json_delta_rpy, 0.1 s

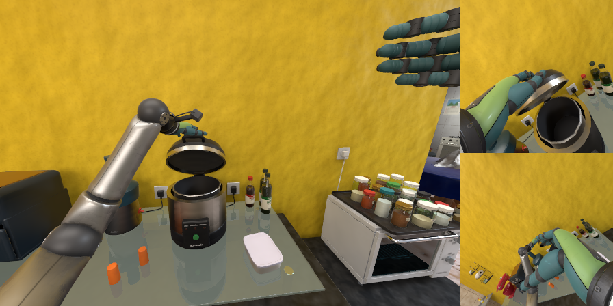R 321 -124 1581, -1 100 -1, 100 1 8, 96, tips 15 -12 123, 21 106 124, 4 106 125, -13 107 122, -28 104 102. L 691 279 1379, 45 -5 -89, -89 -13 -44, 29, tips 69 -88 87, 33 -128 111, 6 -136 117, -20 -125 114, -45 -108 97. Camera 142 19 1503, 95 19 -24, 20 -98 0

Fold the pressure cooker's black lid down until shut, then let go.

{"left": {"position": {"x": -16.1, "y": -5.1, "z": -16.8}, "grip": 0.29}}
